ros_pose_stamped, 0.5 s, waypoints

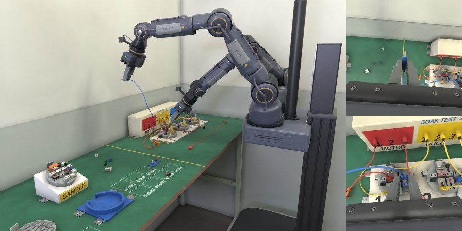R 550 123 101, 64 0 -77, 0 -100 0, 18. L 624 423 351, 46 0 -89, -1 -100 -1, 10. Base. Camera -167 1399 483, 48 -84 -24, -87 -49 -1
right_pose: {position: {x: 0.5499, y: 0.1228, z: 0.1011}, orientation: {x: 0.940, y: -0.002, z: 0.340, w: 0.001}}
right_gripper: {position: 0.0177}
left_pose: {position: {x: 0.6236, y: 0.4226, z: 0.3507}, orientation: {x: -0.971, y: 0.005, z: -0.238, w: 0.001}}
left_gripper: {position: 0.0095}
base: {forward: 0.0000, left: 0.0000, turn_left: 0.000}

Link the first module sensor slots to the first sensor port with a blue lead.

right_pose: {position: {x: 0.5502, y: 0.1214, z: 0.0724}, orientation: {x: 0.940, y: -0.002, z: 0.341, w: -0.001}}
right_gripper: {position: 0.0004}
left_pose: {position: {x: 0.6229, y: 0.4221, z: 0.3510}, orientation: {x: -0.971, y: 0.004, z: -0.238, w: 0.002}}
left_gripper: {position: 0.0000}
